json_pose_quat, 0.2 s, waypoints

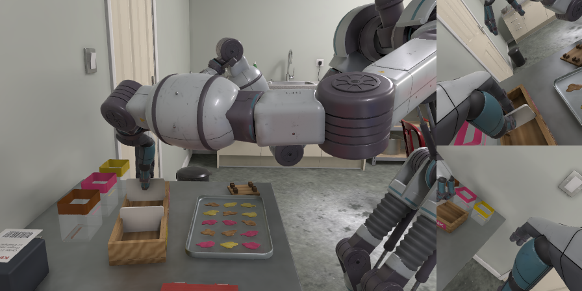R 667 -189 209, 0 0 -100, 100 0 0, 119, tips 21 -14 152, 30 130 154, 6 130 155. L 815 139 97, 1 -5 -100, -3 100 -5, 1, tips 21 -46 153, 30 -67 154, 5 -68 154. Base. Camera 713 1006 418, -10 -96 -26, -99 10 0
{"right": {"position": [0.667, -0.189, 0.209], "rotation": [0.000, -0.707, -0.707, 0.000], "gripper": 0.119, "thumb": [0.021, -0.014, 0.152], "index": [0.030, 0.130, 0.154], "middle": [0.006, 0.130, 0.155]}, "left": {"position": [0.815, 0.139, 0.097], "rotation": [0.007, -0.015, 1.000, -0.026], "gripper": 0.001, "thumb": [0.021, -0.046, 0.153], "index": [0.030, -0.067, 0.154], "middle": [0.005, -0.068, 0.154]}, "base": [0.000, 0.000, 0.000]}

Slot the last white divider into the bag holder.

{"left": {"position": [0.814, 0.139, 0.070], "rotation": [0.006, -0.021, 1.000, -0.020], "thumb": [0.022, -0.057, 0.149], "index": [0.030, -0.059, 0.152], "middle": [0.006, -0.065, 0.153]}, "base": [0.000, -0.001, 0.001]}
